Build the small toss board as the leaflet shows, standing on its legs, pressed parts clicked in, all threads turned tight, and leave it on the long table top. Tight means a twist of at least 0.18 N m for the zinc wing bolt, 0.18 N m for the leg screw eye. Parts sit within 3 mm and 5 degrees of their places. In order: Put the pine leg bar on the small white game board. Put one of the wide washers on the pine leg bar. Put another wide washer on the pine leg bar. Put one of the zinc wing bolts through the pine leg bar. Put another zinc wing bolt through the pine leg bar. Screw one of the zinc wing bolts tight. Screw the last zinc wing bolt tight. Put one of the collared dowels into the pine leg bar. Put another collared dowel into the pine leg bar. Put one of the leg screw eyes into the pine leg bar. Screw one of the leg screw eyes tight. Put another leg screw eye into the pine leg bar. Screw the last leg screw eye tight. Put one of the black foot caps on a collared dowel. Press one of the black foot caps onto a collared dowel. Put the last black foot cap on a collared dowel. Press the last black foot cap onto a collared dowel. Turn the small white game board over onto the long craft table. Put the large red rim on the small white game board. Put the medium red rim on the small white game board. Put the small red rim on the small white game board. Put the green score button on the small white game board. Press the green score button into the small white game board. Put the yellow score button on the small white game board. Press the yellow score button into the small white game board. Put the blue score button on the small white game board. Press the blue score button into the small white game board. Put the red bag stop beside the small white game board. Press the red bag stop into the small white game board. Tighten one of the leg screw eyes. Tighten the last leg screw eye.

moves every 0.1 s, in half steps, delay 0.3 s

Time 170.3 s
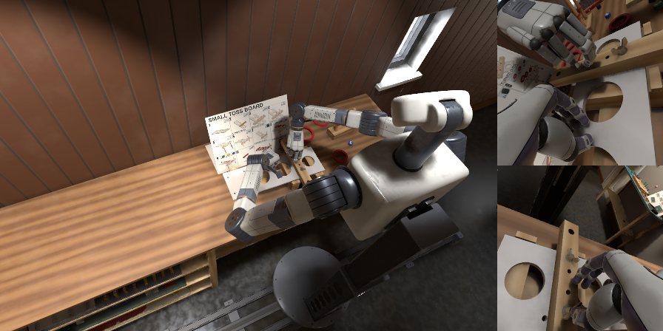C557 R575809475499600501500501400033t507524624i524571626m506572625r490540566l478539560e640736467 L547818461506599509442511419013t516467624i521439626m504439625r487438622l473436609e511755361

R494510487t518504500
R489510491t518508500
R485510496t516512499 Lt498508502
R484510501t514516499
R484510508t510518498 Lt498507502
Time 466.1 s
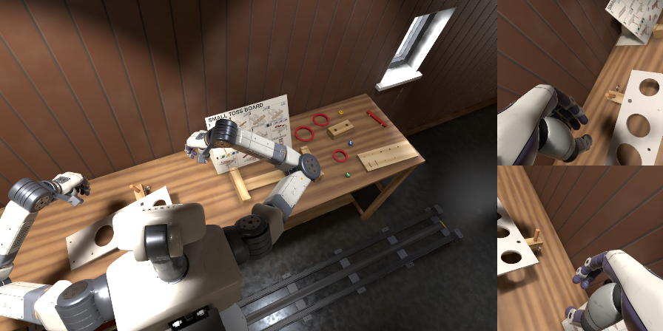C557 R473736418501600501414500551034t515522624i524572626m507572625r490540566l478539560e562730403 L382738375500600500483500401014t515468624i521438625m504439625r488438621l473436609e335739298

B501430500
B501431501
B500434501
B500435500
B500438500
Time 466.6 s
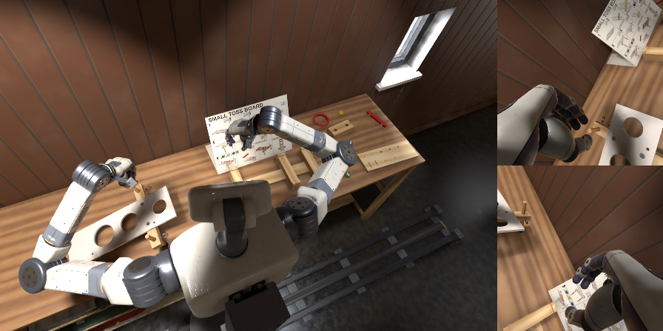C557 R508737434501600501414500551034t515522624i524572626m507572625r490540566l478539560e596730418 L417737391500600500483500401014t515468624i521438625m504439625r488438621l473436609e370739313

B500444500
B500449500
B500455500
B500462500
B500469500
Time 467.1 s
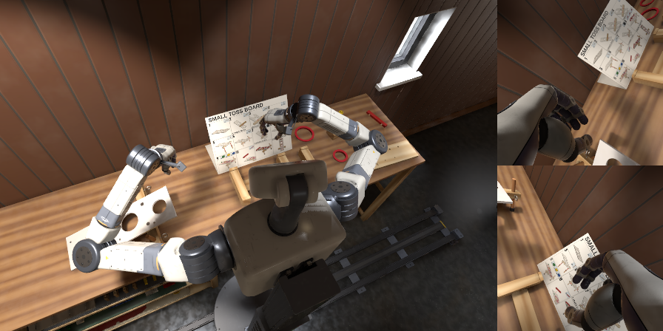C557 R539737448501600501414500551034t515522624i524572626m507572625r490540566l478539560e628730433 L448737405499600500483500401014t515468624i521438625m504439625r488438621l473436609e401739328

B501477500
B501486500
hold
hold
hold
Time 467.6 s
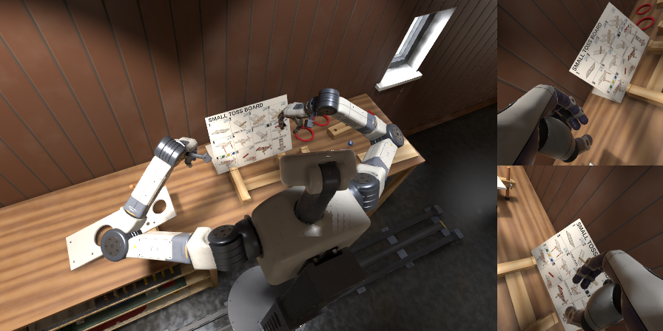C557 R555737455501600501414500551034t515522624i524572626m507572625r490540566l478539560e645730441 L464737413499600500483500401014t515468624i521438625m504439625r488438621l473436609e419739336

hold
hold
hold
R510516512500504500500t500502500i499498500m500499500
R518534524500508500500t500507499i499496499m500497499r500501498l501501498
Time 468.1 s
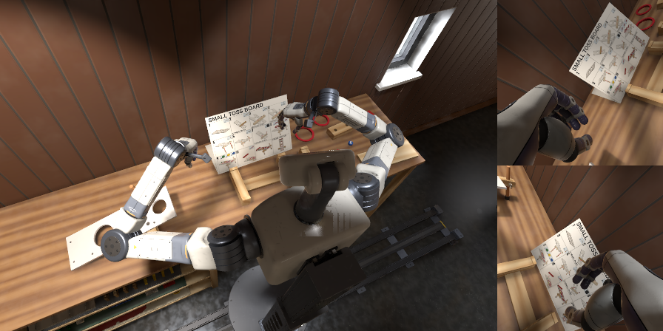C557 R554736455501600501414500551034t515522624i524572626m507572625r490540566l478539560e647730442 L464738413500600500483500401014t515468624i521438625m504439625r488438621l473436609e420739336

R531558544500512500500t500503500i500498500m500499500r500501500l501500500
R545578561500516500500t500499500i500501500
R555592572500518500500r500500501l500500501
R556594573501520502500i500501500
R552594571501520502500
